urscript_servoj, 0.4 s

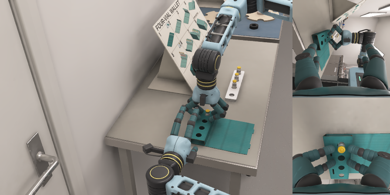R joints 98 45 -115 112 89 -70 -98, 426 -164 19, 0 0 -100, -96 29 0, 25, tips 19 -20 109, 19 21 109, -19 20 109, -19 -20 109. L joints 51 29 -61 68 143 -74 85, 481 0 110, -29 -95 -8, -2 -8 100, 112, tips 19 66 131, 19 -66 131, -19 -67 131, -19 66 131. Torso joints 676. Base. Camera 471 761 765, 13 -81 -57, -99 -10 -8
servoj([1.7189, 0.7941, -2.0038, 1.9578, 1.5453, -1.2282, -1.7060]) # right
rq_move(199) # right
set_thumb([0.019, -0.020, 0.109]) # right
set_index([0.019, 0.021, 0.109]) # right
set_middle([-0.019, 0.020, 0.109]) # right
set_ring([-0.019, -0.020, 0.109]) # right
servoj([0.8913, 0.5130, -1.0655, 1.1904, 2.4983, -1.2995, 1.4836]) # left
rq_move(0) # left
set_thumb([0.019, 0.066, 0.131]) # left
set_index([0.019, -0.066, 0.131]) # left
set_middle([-0.019, -0.067, 0.131]) # left
set_ring([-0.019, 0.066, 0.131]) # left
set_torso([0.676])
set_base([0.000, 0.000, 0.0000])

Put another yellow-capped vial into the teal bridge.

servoj([1.7826, 0.9339, -1.9893, 2.0685, 1.5649, -1.2925, -1.7423]) # right
set_index([0.019, 0.021, 0.110]) # right
servoj([0.8912, 0.5136, -1.0658, 1.1930, 2.4978, -1.2977, 1.4845]) # left
set_middle([-0.019, -0.066, 0.131]) # left
